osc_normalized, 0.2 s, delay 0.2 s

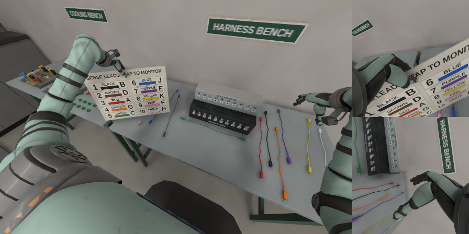R 549 -277 312, 22 -34 -91, 85 52 1, 81, tips 13 -10 103, 18 89 104, 3 90 105. L 478 514 319, 21 -28 -94, -78 -63 1, 0, tips 12 -31 103, 18 -40 104, 2 -42 103. Base. Head 25 48. Camera 79 35 636, 59 28 -76, 42 -91 -1

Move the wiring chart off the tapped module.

[0.000, 0.000, 0.000, 0.000, 0.000, 0.000, -1.00, 0.000, 0.000, 0.000, 0.000, 0.000, 0.000, 0.000, 0.000, 0.000, 0.083, 0.067, 0.000, -0.004, -0.002, 0.298, 1.00, 0.000, 0.000, 0.000, 0.000, 0.000, 0.000, 0.000, 0.000, 0.000, 0.000, 0.000, 0.000, 0.000, 0.000]
